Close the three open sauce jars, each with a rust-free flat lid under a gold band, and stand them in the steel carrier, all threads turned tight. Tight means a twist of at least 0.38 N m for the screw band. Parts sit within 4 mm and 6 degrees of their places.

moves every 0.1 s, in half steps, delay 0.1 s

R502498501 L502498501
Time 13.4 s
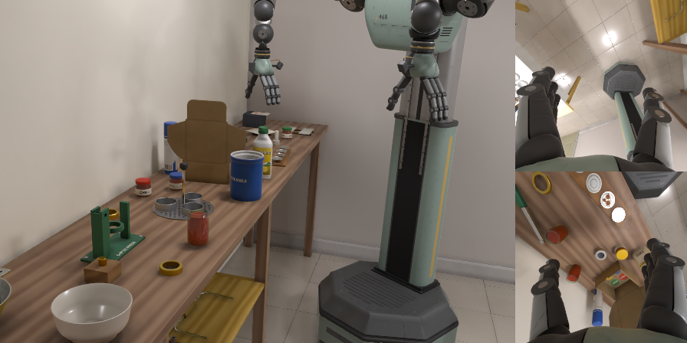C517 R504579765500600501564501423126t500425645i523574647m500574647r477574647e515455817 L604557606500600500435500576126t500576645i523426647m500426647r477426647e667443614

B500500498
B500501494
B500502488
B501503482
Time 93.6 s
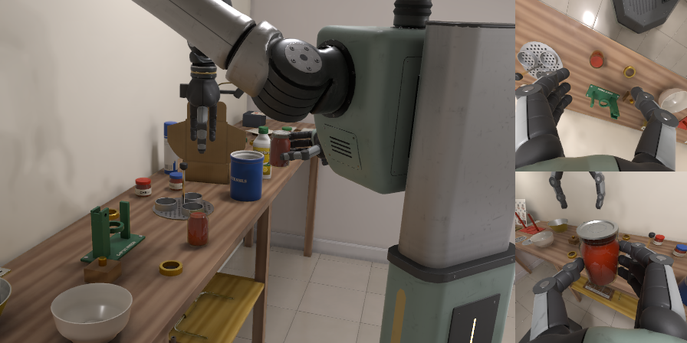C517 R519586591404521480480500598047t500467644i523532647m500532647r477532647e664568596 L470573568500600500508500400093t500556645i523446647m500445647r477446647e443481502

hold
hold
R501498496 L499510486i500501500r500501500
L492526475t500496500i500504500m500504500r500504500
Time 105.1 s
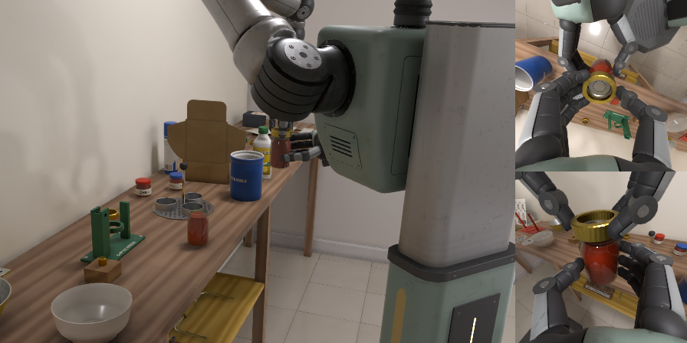C517 R520587591404521480480500598047t500467644i523532647m500532647r477532647e664568596 L518569590499600504502504400045t500530644i523476645m500467646r477476646e471475534

hold
hold
L501502496
L501498496
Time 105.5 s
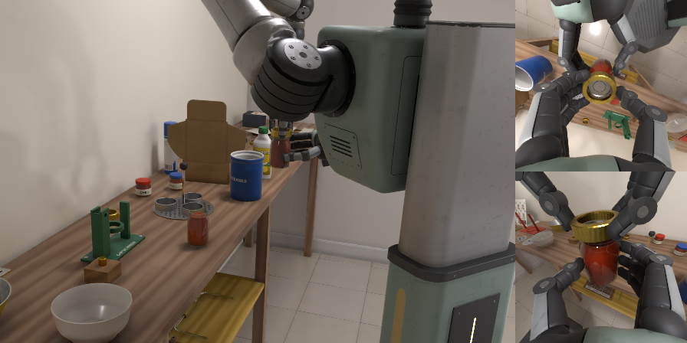C517 R520587591404521480479501598047t500467644i523532647m500532647r477532647e664568596 L518569590499600504502504400045t500530644i523476645m500467646r477476646e471475534

L498492496
L498484496
L500480497
L501478498
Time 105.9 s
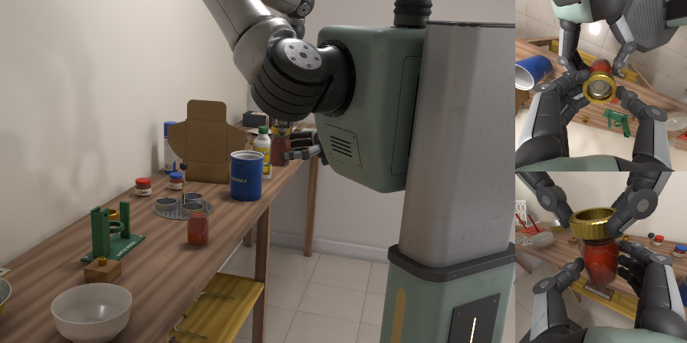C517 R520586591404520480480500598047t500467644i523532647m500532647r477532647e664568596 L518567590499600503502503400045t500530644i523475646m500467646r477476646e471474534

L501482498
L501488496
hold
L498496496
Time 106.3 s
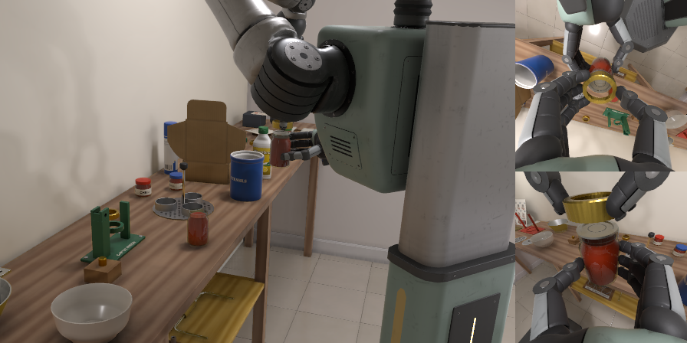C517 R520586591404521480480500598047t500467644i523532647m500532647r477532647e664568596 L518564590499600503502503400045t500530644i523475646m500467646r477476646e472472533

hold
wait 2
L500502497
L500506497
L500510497e503502503
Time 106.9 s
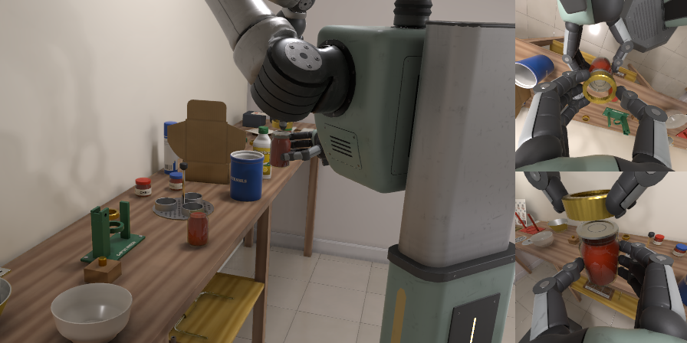C517 R520586591404521480480500598047t500467644i523532647m500532647r477532647e664568596 L518564590499600503502503400045t500530644i523475646m500467646r477476646e472473533

L500512497
L500510497
L500508497
hold
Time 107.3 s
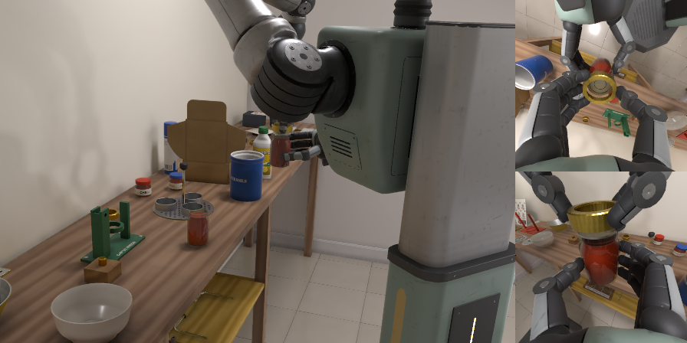C517 R520586591404521480480500598047t500467644i523532647m500532647r477532647e664568596 L518566591499600503502503400045t500530644i523475646m500467646r477476646e472473533

hold
hold
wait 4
L498500496499500502500
L498500496497500500500
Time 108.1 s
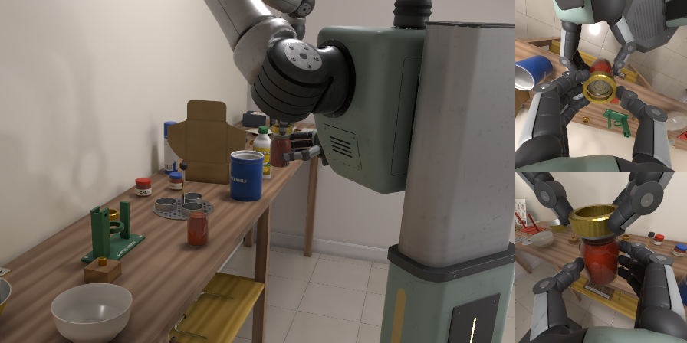C517 R520586591404521480480500598047t500467644i523532647m500532647r477532647e664568596 L518567591499600503502503400045t500530644i523475646m500467646r477476646e472473534

L500502497
L500504497
L498504496499500502500
L498504496
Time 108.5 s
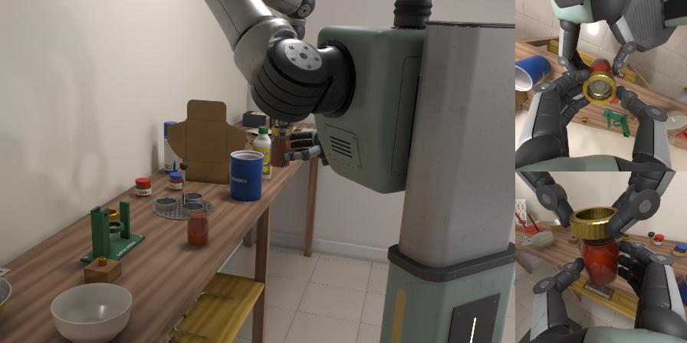C517 R520586591404521480480500598047t500467644i523532647m500532647r477532647e664568596 L518568591498600502502502400045t500530644i523475646m500467646r477476646e472474534

L500506497
L500508497
L498508496
L498508496
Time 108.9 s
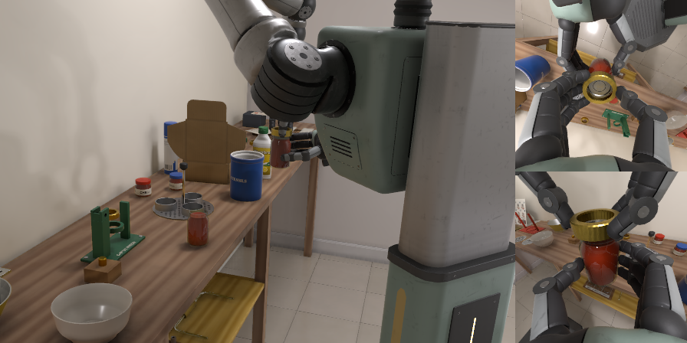C517 R520587591404521480480500598047t500467644i523532647m500532647r477532647e664568596 L518569591498600501502501400045t500530644i523475646m500467646r477476646e472474535

hold
hold
L498502496
L498498496
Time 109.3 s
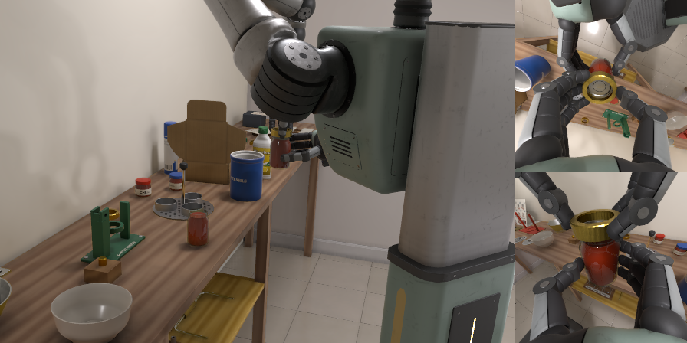C517 R520587591404521480480501598047t500467644i523532647m500532647r477532647e664568596 L518569591498600502502502400045t500530644i523476645m500467646r477476646e472474535

L500492497
L500484497
L501480496
L501478496
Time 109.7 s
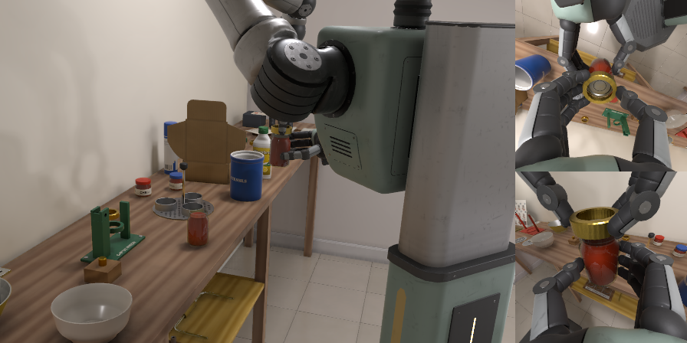C517 R520586591404520480479500598047t500467644i523532647m500532647r477532647e664568596 L518567590498600501502501400045t500530644i523475646m500467646r477476646e473474535

L500482497
L500488497
L500492497
hold
